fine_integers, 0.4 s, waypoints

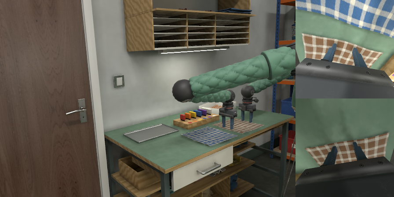R 557 -92 817, 0 0 -100, -100 -1 0, 50. L 556 123 818, 0 -1 -100, 100 1 0, 51. Base. Camera -427 1423 1346, 81 -55 -19, -57 -82 -6
55687,-9156,81729,-22299,22122,-81,5040,55633,12323,81819,22068,22303,-59,5096,0,0,0

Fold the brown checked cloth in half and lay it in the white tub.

55669,-9157,81323,-22302,22122,-82,5040,55656,12302,81404,22067,22300,-53,5096,1,-8,-1
